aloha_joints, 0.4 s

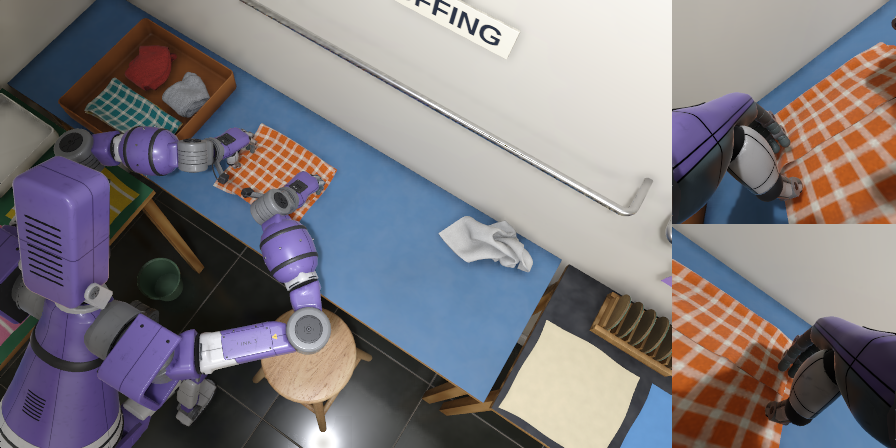R joints 123 56 -81 109 49 -74 65, 629 -224 813, 13 -2 -99, 98 -13 13, 40, tips 15 19 124, 21 74 125, 4 74 125, -12 75 122. L joints 121 19 -78 92 43 -80 64, 647 -27 814, 12 -2 -99, -98 13 -12, 40, tips 15 -19 124, 21 -74 125, 4 -75 125, -12 -74 121. Torso joints 217. Base. Camera 156 -570 2126, 31 16 -93, 49 -87 1
[2.112, 0.329, -1.357, 1.613, 0.757, -1.400, 1.125, 0.42, 0.015, -0.019, 0.124, 0.021, -0.074, 0.125, 0.004, -0.075, 0.125, -0.012, -0.074, 0.121, 2.152, 0.975, -1.420, 1.908, 0.855, -1.286, 1.128, 0.42, 0.015, 0.019, 0.124, 0.021, 0.074, 0.125, 0.004, 0.074, 0.125, -0.012, 0.075, 0.122, 0.217, 0.000, 0.000, 0.000]

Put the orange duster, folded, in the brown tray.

[2.180, 0.284, -1.305, 1.503, 0.866, -1.447, 1.030, 0.42, 0.015, -0.019, 0.124, 0.021, -0.074, 0.125, 0.004, -0.075, 0.125, -0.012, -0.074, 0.121, 2.253, 0.931, -1.411, 1.809, 1.002, -1.342, 1.032, 0.42, 0.015, 0.020, 0.125, 0.021, 0.074, 0.125, 0.004, 0.074, 0.125, -0.012, 0.075, 0.122, 0.216, 0.000, 0.000, 0.000]
